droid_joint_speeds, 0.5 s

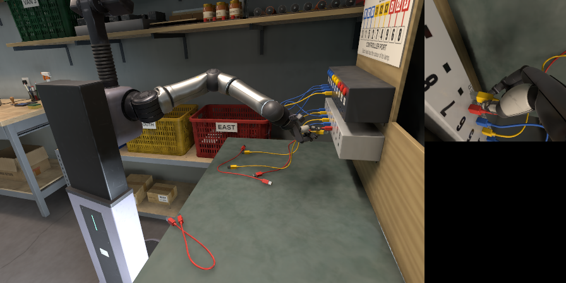R joints 105 27 -78 90 132 -62 92, 323 -715 181, 67 -74 -2, 3 6 -100, 2, tips 12 29 105, 14 50 106, 5 37 57, -9 35 51. Torso joints 740. Base. Camera -579 -794 521, 80 46 -39, 47 -88 -7

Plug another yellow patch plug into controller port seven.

[0.06, 0.16, -0.02, -0.22, -0.17, -0.03, 0.22, 1.00, 0.000, -0.003, -0.001, -0.002, 0.003, 0.001, 0.000, 0.000, 0.003, 0.000, 0.000, 0.002, 0.000, 0.000, 0.000, 0.000]
